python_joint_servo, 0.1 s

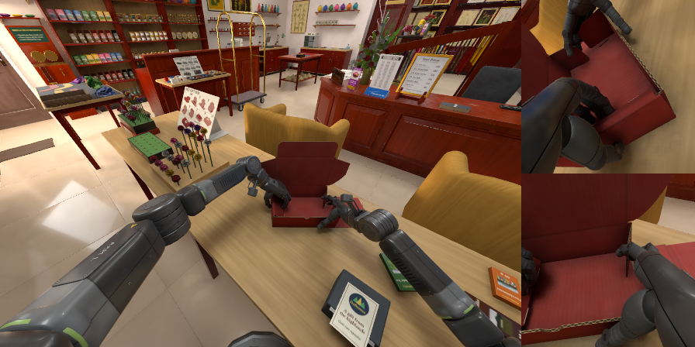R joints 18 42 -23 106 39 -52 67, 518 -213 846, 19 63 -75, 93 -36 -7, 96, tips 0 -1 123, 26 129 108, 1 138 105, -13 131 104, -31 125 83. L joints 71 5 -73 45 96 -63 -59, 565 -47 837, 0 -1 -100, -3 100 -1, 40, tips 15 -22 124, 21 -75 125, 4 -79 125, -13 -77 122, -27 -76 109. Torso joints 299. Base. Head 2 38. Camera 96 1 1400, 77 2 -64, 3 -100 0
right.servo_j([0.319, 0.730, -0.405, 1.850, 0.676, -0.906, 1.168])
right.gripper.move(0.096)
right.move_thumb(0.000, -0.001, 0.123)
right.move_index(0.026, 0.129, 0.108)
right.move_middle(0.001, 0.138, 0.105)
right.move_ring(-0.013, 0.131, 0.104)
right.move_little(-0.031, 0.125, 0.083)
left.servo_j([1.235, 0.087, -1.267, 0.791, 1.676, -1.104, -1.033])
left.gripper.move(0.040)
left.move_thumb(0.015, -0.022, 0.124)
left.move_index(0.021, -0.075, 0.125)
left.move_middle(0.004, -0.079, 0.125)
left.move_ring(-0.013, -0.077, 0.122)
left.move_little(-0.027, -0.076, 0.109)
torso.move(0.299)
base.move(0.000, 0.000, 0.000)
head.move(0.030, 0.658)

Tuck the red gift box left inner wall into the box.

right.servo_j([0.323, 0.728, -0.409, 1.841, 0.691, -0.906, 1.163])
right.move_thumb(0.000, 0.000, 0.123)
right.move_index(0.022, 0.130, 0.107)
right.move_middle(0.004, 0.132, 0.109)
right.move_little(-0.031, 0.125, 0.084)
left.servo_j([1.234, 0.088, -1.270, 0.792, 1.671, -1.106, -1.032])
left.gripper.move(0.022)
left.move_thumb(0.015, -0.027, 0.123)
left.move_index(0.021, -0.071, 0.124)
left.move_middle(0.004, -0.076, 0.124)
left.move_little(-0.027, -0.074, 0.109)
